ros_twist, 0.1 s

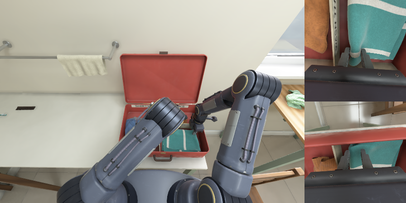R 440 -274 51, -5 0 -100, -100 -1 5, 28. L 437 -106 51, -6 0 -100, -100 -1 6, 28. Base. Head 0 50. Camera 51 -2 820, 64 0 -77, 0 -100 0

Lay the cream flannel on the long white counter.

right_twist: {linear: {x: 0.012, y: 0.000, z: 0.112}, angular: {x: 0.01, y: -0.22, z: 0.00}}
right_gripper: {position: 0.028}
left_twist: {linear: {x: 0.015, y: -0.001, z: 0.107}, angular: {x: 0.00, y: -0.19, z: 0.00}}
left_gripper: {position: 0.028}
cmd_vel: {linear: {x: 0.000, y: 0.000}, angular: {z: 0.00}}
head: {pan: 0.00, tilt: 0.00}
